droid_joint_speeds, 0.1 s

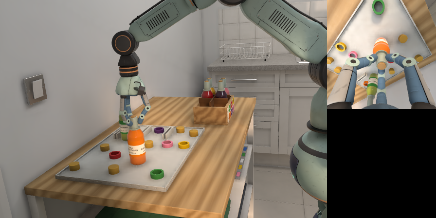R joints -12 37 75 -2 61 -4, 580 123 158, 1 0 -100, 96 29 1, 21, tips 0 -19 146, 16 9 146, -15 9 146. Torso joints 304. Base. Camera 127 1021 478, 34 -90 -28, -94 -34 -8

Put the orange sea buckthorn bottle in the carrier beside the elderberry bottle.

[0.00, 0.00, 0.00, 0.00, 0.00, 0.00, 0.85, 0.000, 0.038, -0.031, -0.042, -0.028, -0.051, 0.037, -0.024, -0.052, 0.000, 0.000, 0.000, 0.00]
